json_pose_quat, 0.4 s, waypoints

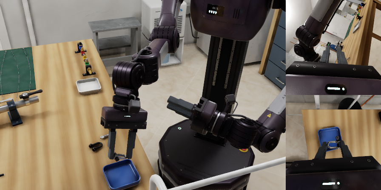R 776 -82 67, 46 11 -88, 66 -71 25, 39. L 585 -17 128, -2 -99 14, -32 -12 -94, 20. Camera 1267 219 665, -73 -36 -58, -44 90 1
{"right": {"position": [0.776, -0.082, 0.067], "rotation": [0.039, 0.894, 0.377, 0.239], "gripper": 0.039}, "left": {"position": [0.585, -0.017, 0.128], "rotation": [0.131, 0.100, -0.649, 0.743], "gripper": 0.020}}

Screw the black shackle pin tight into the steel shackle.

{"right": {"position": [0.780, -0.086, 0.042], "rotation": [-0.085, 0.881, 0.402, 0.234], "gripper": 0.001}, "left": {"position": [0.585, -0.018, 0.128]}}
